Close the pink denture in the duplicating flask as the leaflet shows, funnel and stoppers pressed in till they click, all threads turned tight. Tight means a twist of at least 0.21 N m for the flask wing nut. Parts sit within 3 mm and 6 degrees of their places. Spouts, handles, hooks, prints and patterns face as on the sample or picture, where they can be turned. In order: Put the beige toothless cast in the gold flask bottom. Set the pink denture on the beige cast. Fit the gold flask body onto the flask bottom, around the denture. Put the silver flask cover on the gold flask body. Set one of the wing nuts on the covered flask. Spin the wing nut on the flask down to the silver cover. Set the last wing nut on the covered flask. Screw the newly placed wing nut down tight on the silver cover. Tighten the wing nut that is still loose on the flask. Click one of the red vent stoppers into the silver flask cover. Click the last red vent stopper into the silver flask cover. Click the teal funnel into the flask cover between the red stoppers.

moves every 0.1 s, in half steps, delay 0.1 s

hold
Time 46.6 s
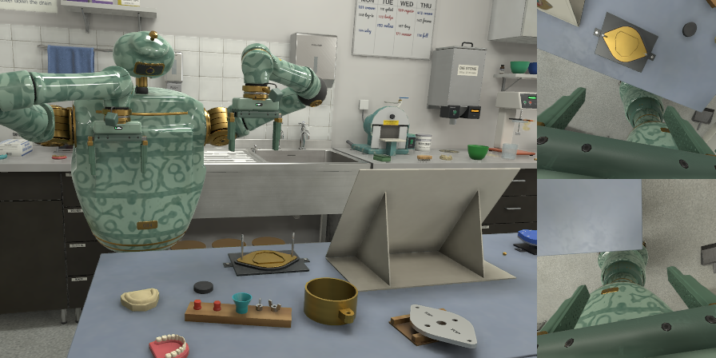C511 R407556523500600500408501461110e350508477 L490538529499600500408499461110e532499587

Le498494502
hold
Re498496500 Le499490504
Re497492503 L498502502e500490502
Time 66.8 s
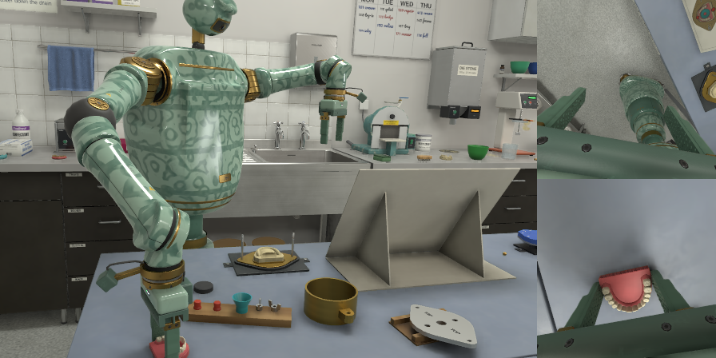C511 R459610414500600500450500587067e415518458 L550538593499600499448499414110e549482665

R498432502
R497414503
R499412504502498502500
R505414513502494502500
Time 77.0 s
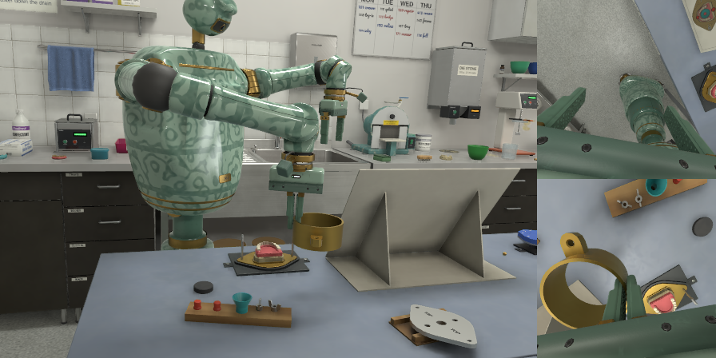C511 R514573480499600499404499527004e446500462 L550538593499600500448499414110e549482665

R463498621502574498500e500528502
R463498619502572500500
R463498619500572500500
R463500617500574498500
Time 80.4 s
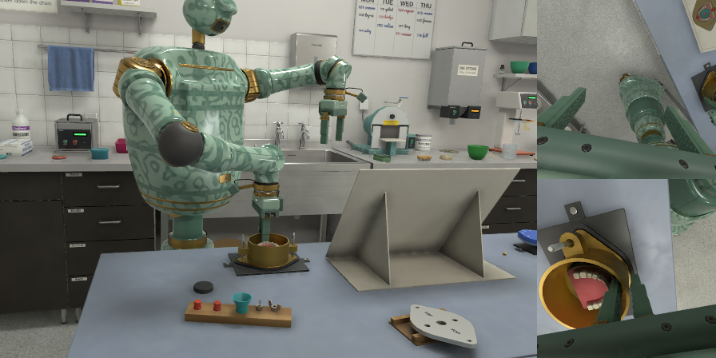C511 R500600527500600499475501597014e455528473 L550538593499600499448499414110e549482665

R498468500
R498436500500498500500
R501418494500496500500
R501422485500490500540
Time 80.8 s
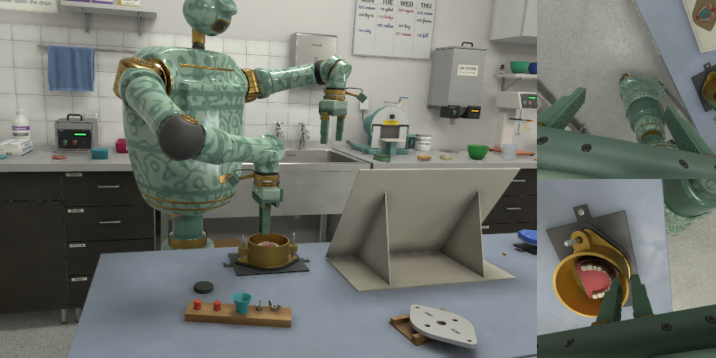C511 R500590527500600499474501596014e456522471 L550538593499600499448499414110e549482665

R509436457500472502540
R514456427500452502540e471454470
R519476403500438502540
R523490392500430500540
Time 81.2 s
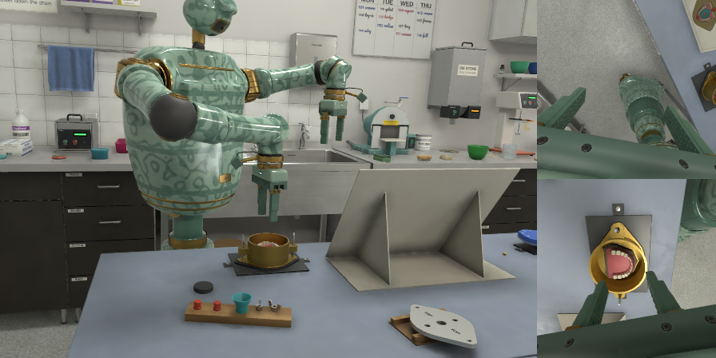C511 R503580513500600499446501584084e450512465 L550538593499600499448499414110e549482665

R524496388500426500526
R524498388500426500500
R524498388500426500500
R524498388500426500500
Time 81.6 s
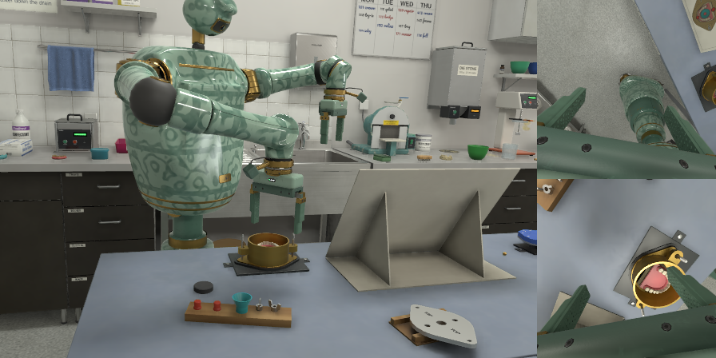C511 R508579489500600499410500545110e444505461 L550538593499600499448499414110e549482666

R524498388500426500500
R524498388500426498500
R525498390500428498500
R522498399500432498500
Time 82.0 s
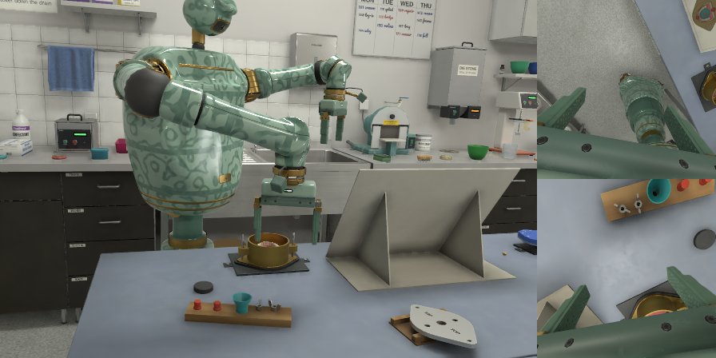C511 R513579466500600500400500493110e443502461 L550538593499600499448499414110e549482665

R517498420500446498500
R512498444500462500500
R506498470498478500500
R502500491
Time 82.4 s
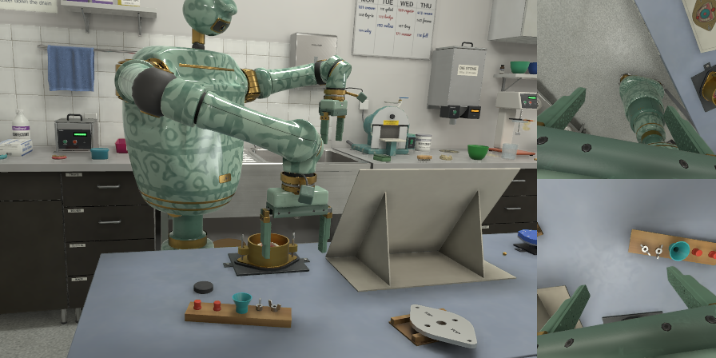C511 R515579453500600501406500465110e446502462 L550538593499600499448499414110e549482665

R500500500
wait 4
R498500500
hold
hold
R500500502
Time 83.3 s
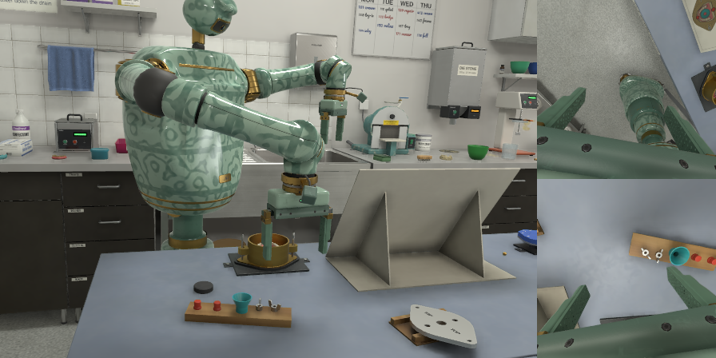C511 R515580452500600500407500464110e447502462 L550538593499600499448499414110e549482665

hold
hold
B502501500
B505502500
B508504500
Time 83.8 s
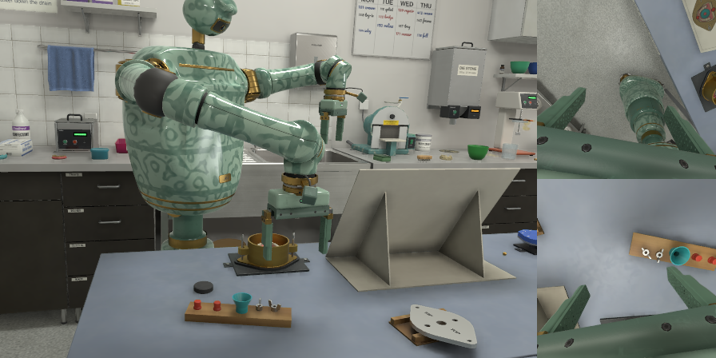C511 R516580453500600500407500464110e448502462 L550538593499600499448499414110e550482665

B511505500
B514506500
B516507500
B517508500
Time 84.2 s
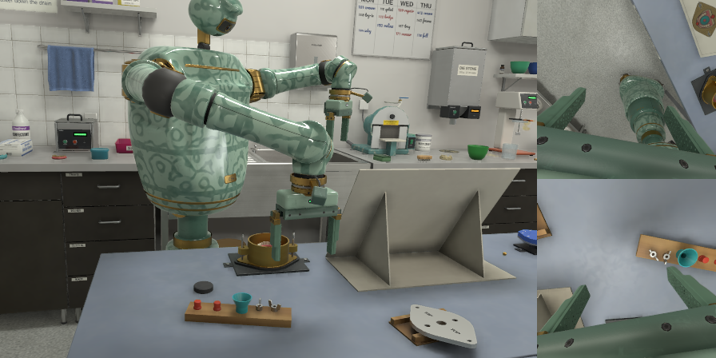C511 R521580452500600500407500464110e454502461 L556538592499600499448499414110e556482665

B519509500
B522509500
B524510500
B525511500
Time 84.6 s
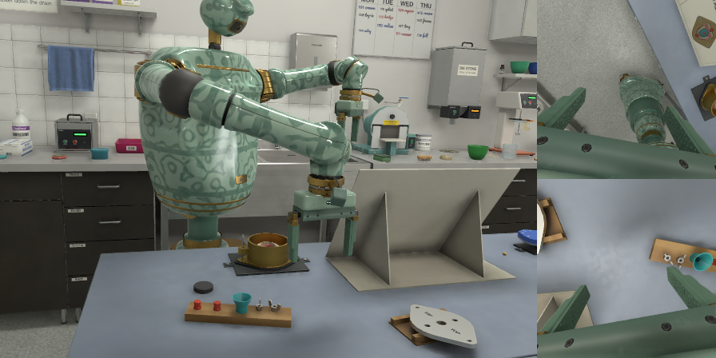C511 R530579451500600500407500464110e463502460 L565538591499600499448499414110e566482663

B526512500
B527512500
B528512500
B528512500
